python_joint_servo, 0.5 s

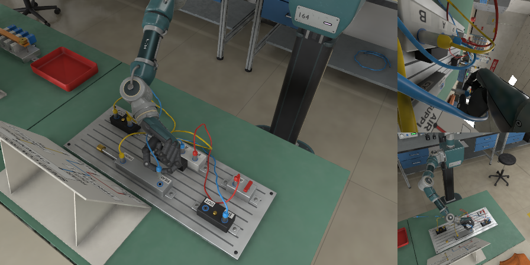R joints 92 32 -128 59 26 38 -3, 746 -104 101, 82 32 -48, -35 94 2, 2, tips 18 34 106, 19 57 108, 6 45 62, -10 43 55, -22 42 51. Torso joints 669. Base. Camera 1082 217 782, -56 -35 -75, -56 83 3
arm.servo_j([1.597, 0.565, -2.240, 1.021, 0.456, 0.671, -0.060])
arm.gripper.move(0.002)
arm.move_thumb(0.018, 0.034, 0.106)
arm.move_index(0.019, 0.057, 0.108)
arm.move_middle(0.006, 0.045, 0.062)
arm.move_ring(-0.010, 0.043, 0.055)
arm.move_little(-0.022, 0.042, 0.051)
torso.move(0.669)
base.move(0.000, 0.000, 0.000)

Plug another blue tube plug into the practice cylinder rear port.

arm.servo_j([1.574, 0.558, -2.230, 1.000, 0.460, 0.674, -0.072])
arm.gripper.move(0.000)
arm.move_thumb(0.018, 0.040, 0.104)
arm.move_index(0.020, 0.051, 0.105)
arm.move_middle(0.006, 0.045, 0.063)
